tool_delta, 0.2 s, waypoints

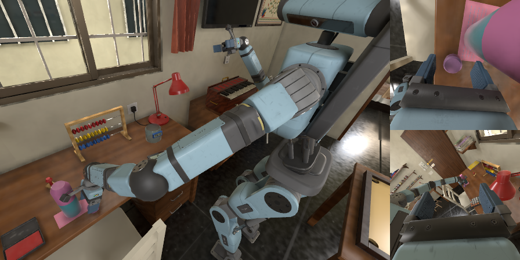R 166 190 1063, -81 7 -58, -50 44 75, 94. L -394 752 424, -24 94 -24, -71 0 70, 74. Camera 813, 6 59 80, 100 -10 0

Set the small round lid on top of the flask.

R500500500 L500500501500500500500
